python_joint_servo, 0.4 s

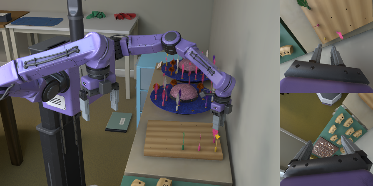R joints 163 65 46 108 73 134 -171, 402 -332 439, 0 0 -100, 39 92 0, 94. L joints 104 22 54 58 -36 -86 40, 641 204 166, 0 0 -100, 22 97 0, 32. Torso joints 755. Base. Camera 959 -1064 965, -44 78 -45, 87 49 0
right.servo_j([2.846, 1.129, 0.802, 1.882, 1.268, 2.344, -2.980])
right.gripper.move(0.094)
left.servo_j([1.822, 0.379, 0.937, 1.016, -0.630, -1.503, 0.693])
left.gripper.move(0.032)
torso.move(0.755)
base.move(0.000, 0.000, 0.000)

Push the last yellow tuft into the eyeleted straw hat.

right.servo_j([2.845, 1.131, 0.802, 1.883, 1.268, 2.343, -2.979])
left.servo_j([1.791, 0.359, 0.948, 0.992, -0.648, -1.483, 0.728])
